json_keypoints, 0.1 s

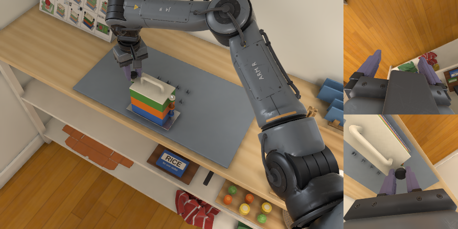R 243 -791 1022, 0 0 -100, 98 18 0, 27. L 385 -75 833, 0 0 -100, 0 -100 0, 94. Base. Camera 360 -93 1794, -20 -53 -82, -95 32 2
{"right": {"points": [243.0, -790.5, 1142.3, 220.1, -794.8, 1022.3, 265.9, -786.6, 1022.3]}, "left": {"points": [384.9, -75.3, 952.6, 385.0, -132.4, 832.6, 384.9, -18.4, 832.6]}, "base": [0.0, 0.0, 0.000]}

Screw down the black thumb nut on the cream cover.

{"right": {"points": [242.2, -791.0, 1142.5, 223.0, -788.7, 1022.4, 263.3, -792.5, 1022.7]}, "left": {"points": [384.6, -75.4, 952.6, 384.7, -132.4, 832.6, 384.6, -18.4, 832.5]}}
